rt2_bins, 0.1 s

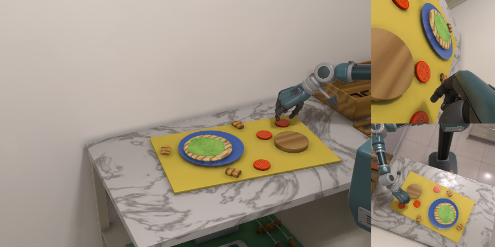R 598 -375 60, 36 -18 -92, 46 89 1, 22, tips 15 21 124, 15 72 125, 6 44 74, -9 40 66, -22 39 59. Base. Camera -252 973 920, 62 -61 -49, -71 -70 -1

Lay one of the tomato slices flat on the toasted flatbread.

0 128 127 128 128 128 128 196 128 128 128 128 128 128 128 128 128 128 128 128 128 128 128 128 128 128
